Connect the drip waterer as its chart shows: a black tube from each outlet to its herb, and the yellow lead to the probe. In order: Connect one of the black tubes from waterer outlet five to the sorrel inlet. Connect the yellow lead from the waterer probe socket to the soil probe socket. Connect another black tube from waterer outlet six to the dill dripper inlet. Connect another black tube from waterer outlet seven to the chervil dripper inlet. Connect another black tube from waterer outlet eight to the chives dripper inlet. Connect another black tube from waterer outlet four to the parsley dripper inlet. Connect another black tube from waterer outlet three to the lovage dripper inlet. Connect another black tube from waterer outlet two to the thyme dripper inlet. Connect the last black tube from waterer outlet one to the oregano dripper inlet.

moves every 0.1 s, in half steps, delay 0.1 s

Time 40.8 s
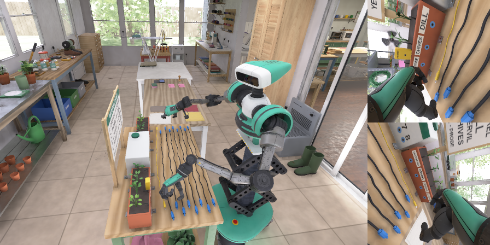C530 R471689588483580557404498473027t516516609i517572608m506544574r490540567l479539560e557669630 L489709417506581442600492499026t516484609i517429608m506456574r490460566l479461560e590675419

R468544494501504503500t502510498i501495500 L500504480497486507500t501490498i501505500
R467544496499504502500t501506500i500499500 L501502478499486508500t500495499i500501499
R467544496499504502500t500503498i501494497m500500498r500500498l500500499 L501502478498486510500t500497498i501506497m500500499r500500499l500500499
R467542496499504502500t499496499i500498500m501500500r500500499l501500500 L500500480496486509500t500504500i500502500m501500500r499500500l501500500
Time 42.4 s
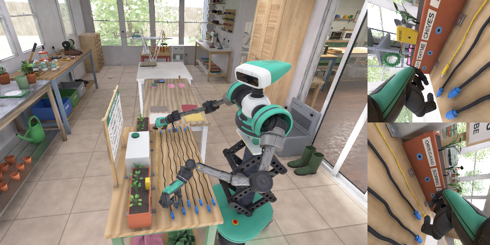C530 R456710586484580558402495480012t517528607i518566607m506543575r490540566l479539560e552676617 L489711408509580440598505521012t517472607i518434607m506457575r490460566l479461560e590677421

hold
R500502500 L501500498
R502512510501494498500 L502510495
R503524517502488496500 L503522488
R503532523502484496500 L504534486
R502536521500484496500 L504536486
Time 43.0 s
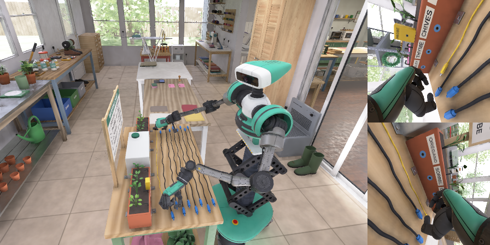C530 R456714588483580558403497475012t517527607i518566607m506543575r490540566l479539560e554676620 L489714406509580440598505521012t517472607i518434607m506457575r490460566l479461560e591678421

R502538514 L503536493
R501532507 L502530496
R500524500 L500522500
R500516500 L500514500
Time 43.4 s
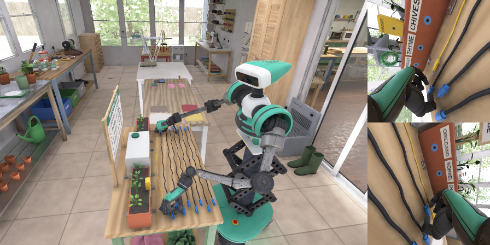C530 R456721591481580557405499469012t517527607i518566607m506543575r490540566l479539560e556677621 L490721405509580440598504521012t517472607i518434607m506457575r490460566l479461560e592679421

R502510501t501500500
L500506500
R500510500i500500501
hold
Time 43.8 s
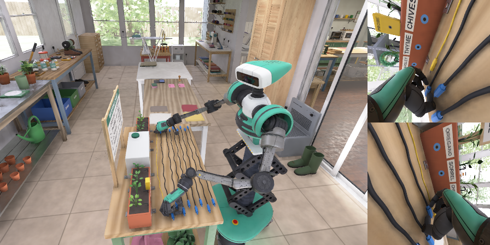C530 R456721591480580557405498469012t516528606i518566607m506543575r490540566l479539560e556677621 L490721405509580440598505521011t516472606i518434607m506457575r490460566l479461560e592679422

Rt502500501
Rt502502501i500498501 Lt502498501i500502501
R495508502t501505501i500496501 L503504503t501496501i500504501
R492508503502502501500 L506502507i500505500
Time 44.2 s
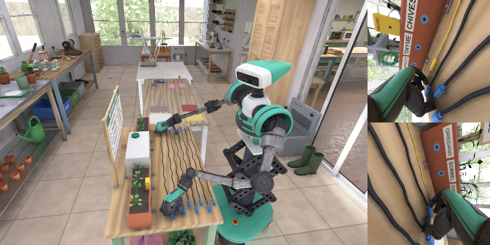C530 R456721591480580557405498469012t516528606i517566607m506543575r490540566l479539560e556677621 L490721405509580440598505521010t516471606i518435608m506457575r490460566l479461560e592679422

R492508503501504503500i500495500 Lt501497500i500505500
Ri500496501 L501502503i501505500
R498508504500504500500i501496501 Lt501498500i500505500
Rt502502500i501496501 Lt501498500i501506500
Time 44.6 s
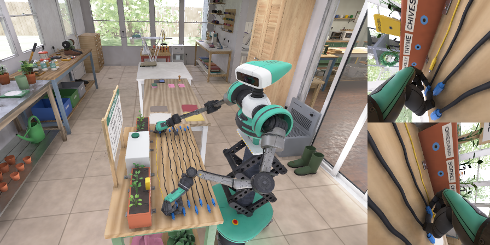C530 R455721591480580557404497471005t516532606i518560607m506543575r490540566l479539560e555677620 L491721406509580440598505521004t517467606i518440608m506457575r490460566l479461560e593680421

Rt502499500i500499500 Lt501499499i501503498m500500499
Rt502506497i501494497m500500498r500500498l500501499 Lt502493496i502508495m500500497r500499498l500500498
Rt502512494i502489494m500500497r500500497l500500497 Lt502487492i503512491r500500497l500500497
Rt503515492i503486492m500500497r500500497l501500497 Lt502486492i502513492m500500497r500500497
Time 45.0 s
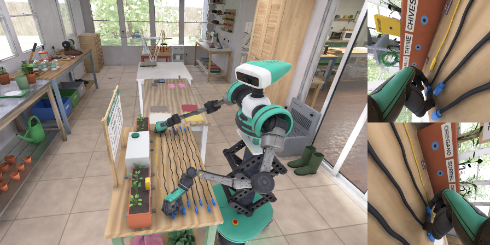C530 R454721591481580557404497472003t517533606i519558607m506543574r490540565l479539559e555677620 L491721406509580440598505521002t517467606i519442608m506456573r490460565l479461558e593680421

R502506501m500500497r500500497l501500497 L499500502t502485492i500514492m500500497r500500497l501499497
R502500501m500500497r500500497 L501498503t503486494m500500497r500500497
R506484501t503515492m500500497r500500497l500500498 L504482502m500500497r500500497l501499498
R511464500m500500497r500500497l500500498 L509462504t503490496i500511494m500500497r500500497l500500498
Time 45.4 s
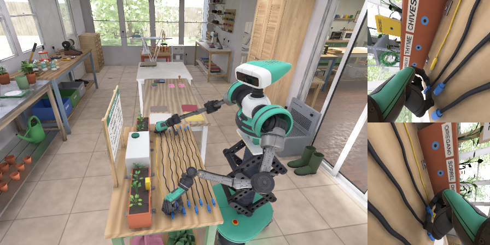C530 R455721591481580557404497472002t517534606i518558607m506544570r490540561l479539555e555677621 L491720406509580440598505521001t516465606i520442608m506456569r490460561l479460555e593679421

R519446502t502514493i503487494m500500497l500501498 L517446506t503495497i500507496m500500497l500500498
R531438503502502501500t501509495i502491496m500500497r500501497l500501498e505478527 L528438506498502499500m500500497r500499497l500500498
R550432505506504501500t501508496i501492497m500500497l500501498 L544432509495502498500t502493496m500500497l500499498
R568430509511508500500t501509495i501491496m500500497r500501498l500501498 L560430512489502495500t501491495i502509495m500499498e534466463
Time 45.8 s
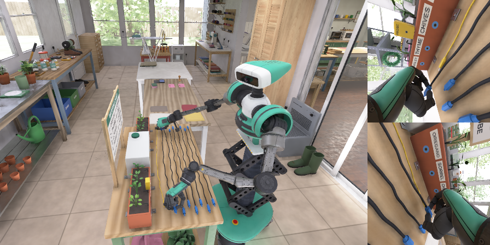C530 R460710591481579558404497472002t517534607i519558608m506544566r490540558l479540553e557673626 L495709407508579439598505520002t519466606i518442608m506456565r490459558l479460552e597676417

R589438512513510500500t502511494i502490494m500501498r500501499 L577438515488504492500t500490495i502510495m500499498r500499499l500499499
R603450514516512499500t501513493i502489493l500501499 L589450516486504492500t500488494i502512494m500499499l500499499
R613468516516514499500t502514492i503487492m500501499r499501499 L597468518485502493500t500487493i502513493r499498499
R610484515513510500500t502516491i503486492r499501499 L594484525485506493500t501485491i503514491
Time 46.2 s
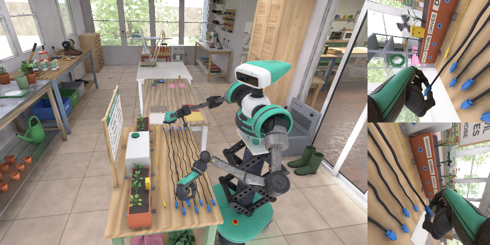C530 R478698594484573566402498478003t518534607i518558607m506544563r490541557l478541551e563670634 L511697410509573432599503516002t518466606i518442608m506455563r490458556l478458551e608667408

R574494501512494499500r500501499 L557494554490518493500
R532498488510476498500r500501499 L509498586492532494500t502486492i501514491
R492500479506462496500 L466502608496542494500
R468502474503454497500t501514492i503488493 L443502617498548495500t502487493i502513492
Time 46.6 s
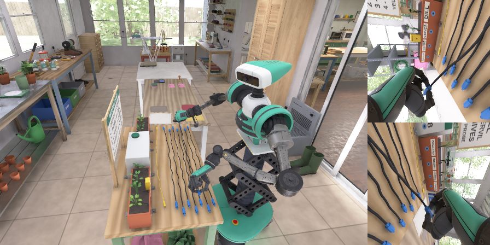C530 R491696593478568570405500470003t518534607i518557608m506545563r490543556l478542551e568666640 L519696423500568426600500500002t517466606i518443608m506455563r490457556l478458551e610667408

R458500472501450498500t501516491i503486492 L435502620499550497500t502489495i502511494
R458500472501448498500 L435502620499552497500t502488494i502512493
R458502472501448498500 L435504618499552497500t503487493i501514491
R455504473499448497500i503486491e501468516 L435506618501552498500t503486492
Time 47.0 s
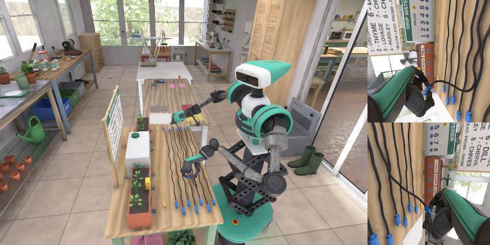C530 R481696587456567560421503439003t517534607i518557608m506545563r490543556l478542551e569661643 L505696448476567430594497465002t517466606i519443608m506455563r490457556l478458551e598676417

R455508473496446494500e498466514 L434508615504554495500
R454508475493442492500 L433510613508558493500
R456510476492438490500 L433512613510562492500
R456510476492438490500 L433512613513562491500
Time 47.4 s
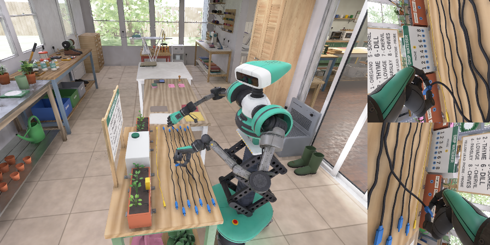C530 R472698581440571538451505413002t517534607i519557608m506545563r490543556l478542551e568655645 L491698472454570445573495432001t517465605i520443608m506455563r490457556l478458551e586679424

R453510477492440490500 L434514611513560491500
R451510478492440490500 L434514606513560491500
R452508480492442490500 L437516599510558492500
R456506480492446490500 L437514590510554492500
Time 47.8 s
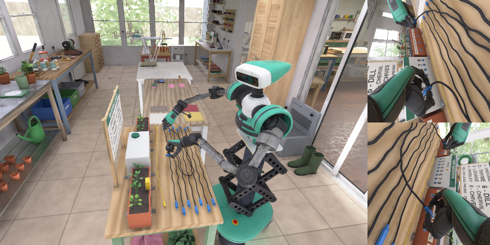C530 R462701575437577509491504400002t517534607i519557608m506545563r490543556l478542551e560656640 L477701496442577473538496408001t517465605i520443608m506455563r490457556l478458551e572676433

R456508480492460494500 L442514564510538493500
R454510481495478498500 L449512536508522497500
R454514486t502514493i503487492 L456514511
R459512488500498500500t501509495i501491495r500501500 L460514497
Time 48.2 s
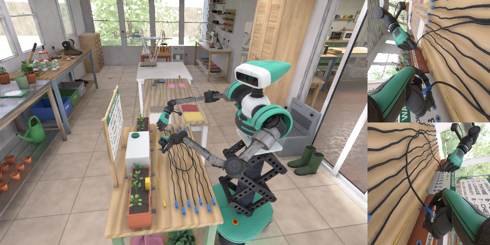C530 R453704571441580491515499401002t517534607i519558608m506545563r490543556l478542551e551661629 L465704509440580490515499401001t517465605i520443608m506455563r490457556l478458551e562673442

R474508495t501506496i501494496 L472510494
R487502499 L488504497t503488494i501513492
R497500501502500501500 L498500499t503492497i500509495m500500499
Rt500506497 Lt502495498i500507496
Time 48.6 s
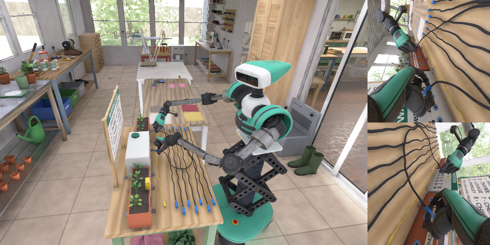C530 R448706570441580490515499401003t518534606i518558607m506545563r490543556l478542551e548662626 L460706508440580491515500401002t518466606i519443608m506455563r490457556l478458551e561672444

Li501506496
Lt501494497
R500502500 L500502500m500500501
R499514497499498502500 L498516499501502498500
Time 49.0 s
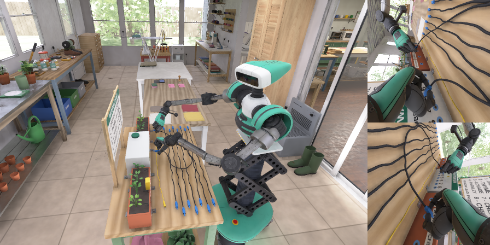C530 R448706570441580491515500401003t517534606i518558607m506545563r490543556l478542551e548662626 L460706508440580491515500401002t519466606i518442608m506455562r490457556l478458551e561672444

R499528493500494504500 L496532498500504496500
R497536492499494506500 L496540498501504494500
R494534493498494505500 L494538499502504496500
R489524495 L489526500
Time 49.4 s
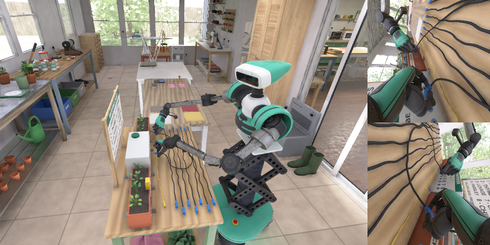C530 R447712569439578488519500402003t517534606i518558607m506545563r490543556l478542551e548665623 L460712508443582492513500401002t519466606i518442608m506455563r490457556l478458551e560673447

R483510494 L484512497
R482500496 L486502498
R488500497502500501500 L488500497
R492500499 L492498499
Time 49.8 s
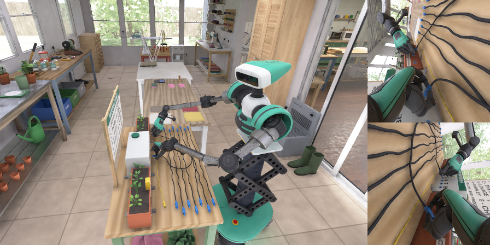C530 R444714568439578487520500402003t517534606i518558607m506545563r490543556l478542551e545666619 L457715507443582493512500401002t519466606i518442608m506455563r490457556l478458551e559673449

R494498499 L494498499
R494498499 L496498500
R495498498 L496498500
R496498498494500504500 L495496498504500506500
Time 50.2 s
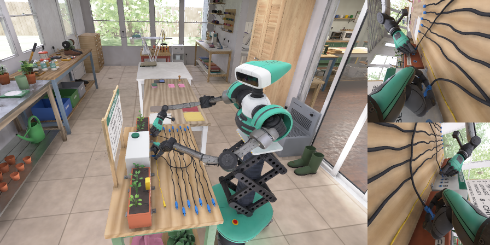C530 R443714568438578488520500402003t517534606i518558607m506545563r490543556l478542551e544666618 L455715507443582493512500401002t519466606i518442608m506455563r490457556l478458551e558672450

R496494500487502509500 L495494498509500513500
R495492502483502514500 L495494496511500518500t500493497i502508496
R493490501484502517500t500507497i501492496 L495492498509498519500t500492496i502509495
R494492499497500516500t500508496i502490495 L493492497497498516500t500490495i502511494
